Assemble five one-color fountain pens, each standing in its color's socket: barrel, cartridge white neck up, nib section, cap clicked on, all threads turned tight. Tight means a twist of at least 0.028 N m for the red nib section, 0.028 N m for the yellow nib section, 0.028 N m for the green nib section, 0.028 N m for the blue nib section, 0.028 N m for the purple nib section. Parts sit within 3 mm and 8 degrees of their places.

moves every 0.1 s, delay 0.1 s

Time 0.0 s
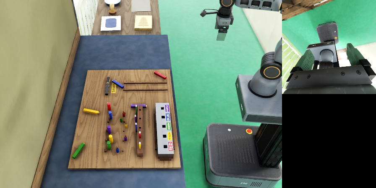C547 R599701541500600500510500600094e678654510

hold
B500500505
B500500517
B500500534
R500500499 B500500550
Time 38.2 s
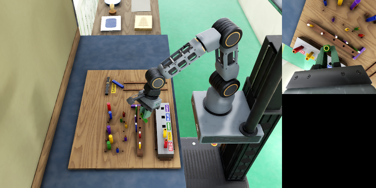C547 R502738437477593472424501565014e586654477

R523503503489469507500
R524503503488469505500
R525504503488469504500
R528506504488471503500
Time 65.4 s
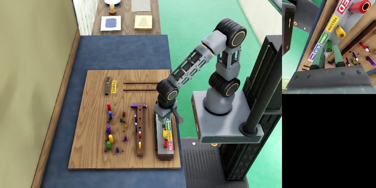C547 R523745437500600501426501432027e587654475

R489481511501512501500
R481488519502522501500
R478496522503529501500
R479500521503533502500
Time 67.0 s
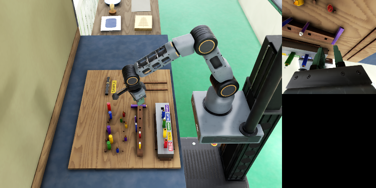C547 R492750470520598509459500591027e559665476

R482518517501533497500
R483520516501528497500
R488520511501518498500
R494518506500508500500
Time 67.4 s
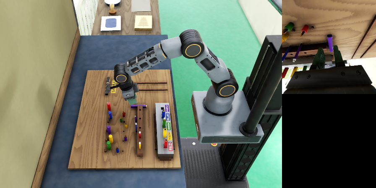C547 R485758477526596500499500600027e548672480

R498511502
R500503500500500500500
hold
hold
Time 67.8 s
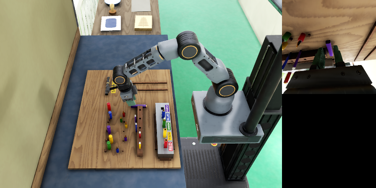C547 R485761477526597500501500600027e547673480

hold
R501509500
R501518500500501500500
R500519500
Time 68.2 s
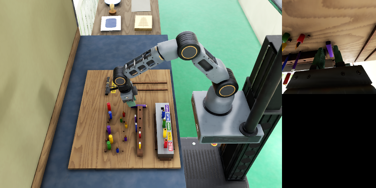C547 R485765477526597500501500600027e546674480

R500514500
R501508500
hold
hold
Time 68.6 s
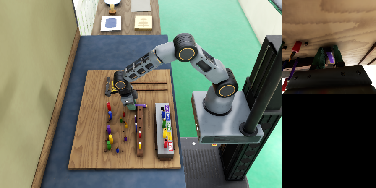C547 R485769477526597499502500600027e545675480

R500500500500500500483
hold
hold
hold
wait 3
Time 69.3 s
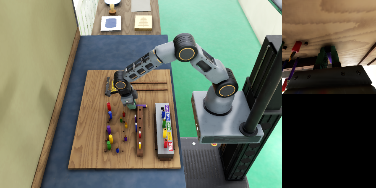C547 R485769477526597499502500600014e544676480

hold
R500500500500500500495
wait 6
R497493505500503500500
R493487511500508500500
R487488521500517500500
R482494529500524500500
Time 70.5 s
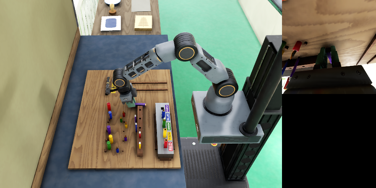C547 R483765480526597497510500599014e544676483

R483502528500522500500
R488508521500516500500
R494510510500508500500
R498510504500502501513
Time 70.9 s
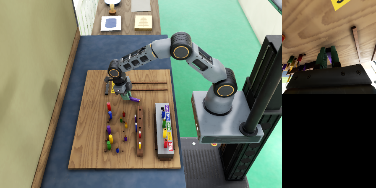C547 R477767491524596490538500592014e540680488

R499506500
R500502500500500500500
hold
R500500500
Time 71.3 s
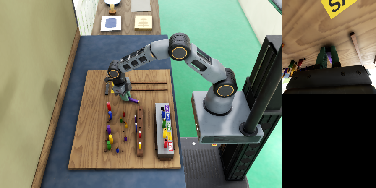C547 R476769491524597490539500592022e540681488

hold
hold
hold
R500492500
R501483499501500502500
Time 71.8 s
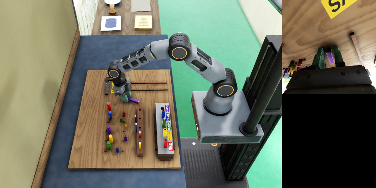C547 R476769491524597490539500592027e540680488

R505480498504500510500
R509482496508500519500
R513485495511500524500
R516489494512500526500
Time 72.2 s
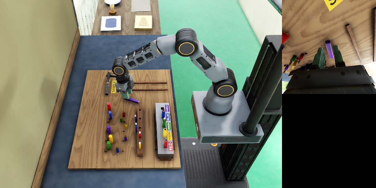C547 R479760490504600498539500592027e554668485

R517493493511500526500
R516497493510500523500
R511503495506500515500
R506508497502500507500
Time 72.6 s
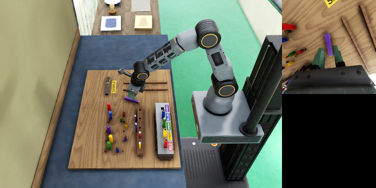C547 R486758487469594514539499592027e569659481

R502507499501500502500
hold
hold
hold
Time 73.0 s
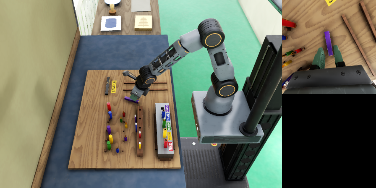C547 R487760487466593515539499592027e569659481

hold
R500509500
R500518500
R500519500
R500515500
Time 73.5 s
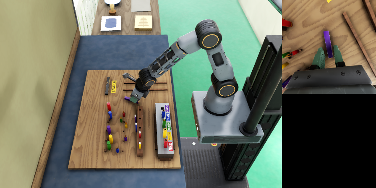C547 R487766487466593515539499592027e566661481

R500508500
hold
hold
R500500500499500500483
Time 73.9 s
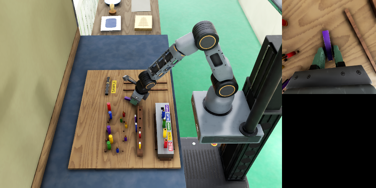C547 R487768487466593515539499592027e564661481

hold
hold
hold
hold
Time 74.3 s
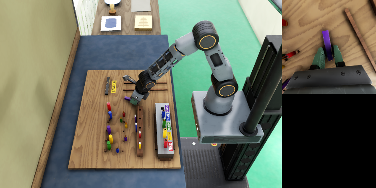C547 R487768487466593515539500592020e564662481

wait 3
R500500500500500500495
hold
hold
R503489500499503496500
R506478499496507492500
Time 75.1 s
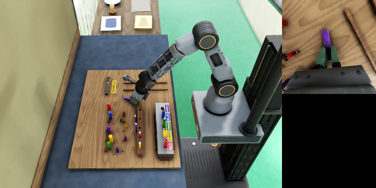C547 R487768487467593515540500592014e565661481

R511475496492513485500
R516477494487518479500
R519480491484520476500
R521481489482521477500
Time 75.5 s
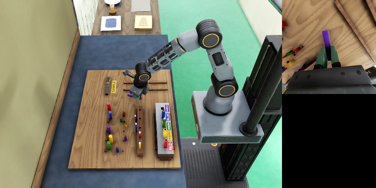C547 R492757485493600505559501581014e567660483

R522483488480521479500
R522484488478521480500
R523485487477521482500
R523486486476521484500
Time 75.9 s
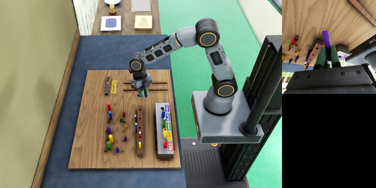C547 R502750479519594472581501559014e566660486

R523487486475521486500
R522488487474521488500
R522489487473520490500
R522490486472520493500
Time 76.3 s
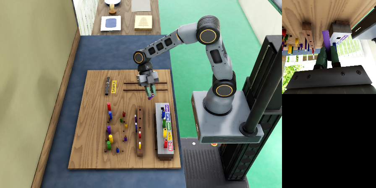C547 R512744473520571433595501530014e570659490

R522491486473520495500
R522494488476517497500
R517501491485511498500
R511507494493505499500
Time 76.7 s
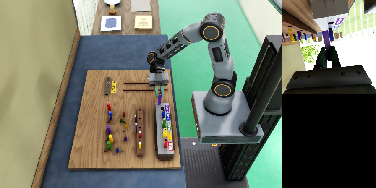C547 R521741467502540408600501503014e574658492

R505507498
R502503500
hold
hold
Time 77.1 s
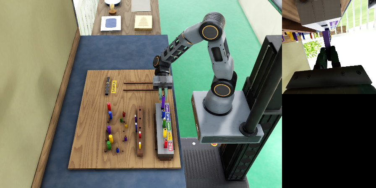C547 R523743466500537407600501500014e573658493

hold
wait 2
R500505500
R500510499
R500512499
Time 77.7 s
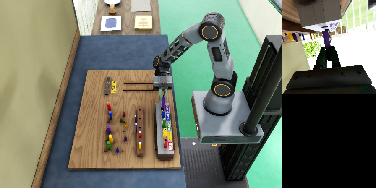C547 R523745466500537407600501500014e571659493

R500510500
R500506500
hold
R500500500
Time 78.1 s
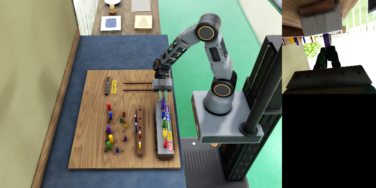C547 R523748466500537407600501500014e569660494

R500500500500500501500
hold
hold
R500506501
R500513501
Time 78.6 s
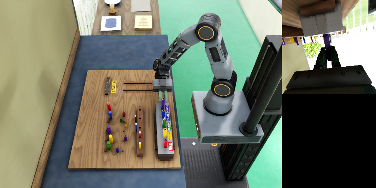C547 R523748466500537407600502500014e568660495

R500514500
R500510500500500500513
R500505500
R500502500
